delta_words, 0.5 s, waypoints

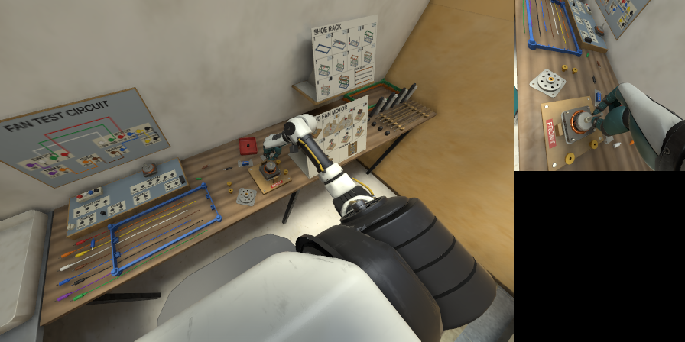R 64 604 497, 0 100 -1, -97 0 25, 0, tips 16 37 124, 18 54 126, 6 45 63, -10 43 56, -22 42 51. Base. Head -29 55. Camera 1553, 0 82 57, 100 0 0

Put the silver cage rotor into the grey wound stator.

R down 2 tipaway 0t502514495i501487495m500500500r500500500l501499501 B500500500
